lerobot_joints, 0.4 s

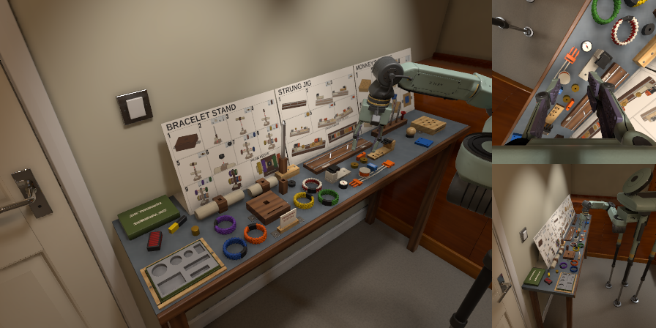R joints 102 100 -66 127 -70 98 -75, 530 -206 964, 10 0 -99, 96 25 10, 48. Torso joints 618. Base. Camera 342 724 1474, 49 -68 -54, -83 -56 -5
{"j1.pos": 101.6, "j2.pos": 100.1, "j3.pos": -65.5, "j4.pos": 126.6, "j5.pos": -69.7, "j6.pos": 97.7, "j7.pos": -74.9, "grip.pos": 40, "t1.pos": 618.0, "forward.pos": 0.0, "left.pos": 0.0, "turn_left.pos": 0.0}

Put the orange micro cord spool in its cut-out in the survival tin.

{"j1.pos": 103.4, "j2.pos": 101.9, "j3.pos": -74.9, "j4.pos": 123.7, "j5.pos": -72.1, "j6.pos": 95.5, "j7.pos": -81.4, "grip.pos": 40, "t1.pos": 619.1, "forward.pos": 0.0, "left.pos": 0.0, "turn_left.pos": 0.0}
